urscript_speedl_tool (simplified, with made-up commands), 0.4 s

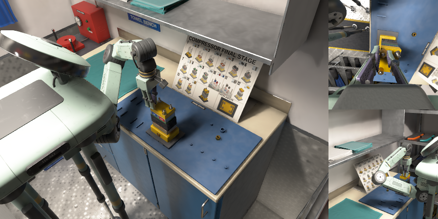R -109 702 759, 0 100 0, 60 0 80, 18. Base. Camera 912, -6 70 71, 100 9 0

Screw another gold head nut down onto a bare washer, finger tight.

speedl(in_tool([0.002, -0.001, 0.000, 0.00, 0.00, 0.01]), a=5)
rq_move(185)
set_base([0.000, 0.000, 0.000])
